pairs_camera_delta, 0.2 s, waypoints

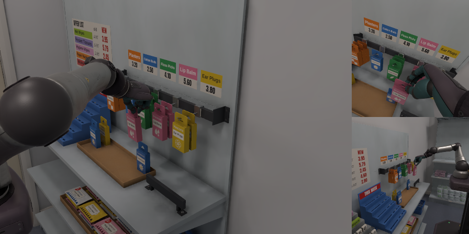R -127 -25 1020, -8 67 74, 76 -44 48, 0, tips 15 41 124, 24 55 125, 6 53 125, -10 43 55, -22 42 51. Base. Camera 642, 1 -93 -37

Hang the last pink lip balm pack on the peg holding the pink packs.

position x=+39 y=-6 z=-18 rotation rx=-0.9 ry=-0.7 rz=+0.4 thumb thumb_x=+1 thumb_y=+11 thumb_z=-4 index index_x=-1 index_y=-4 index_z=-2 middle middle_x=+0 middle_y=-6 middle_z=-3 ring ring_x=+0 ring_y=+0 ring_z=+0 little little_x=+0 little_y=+0 little_z=+0 | base forward=+0 left=+0 turn_left=+0.0
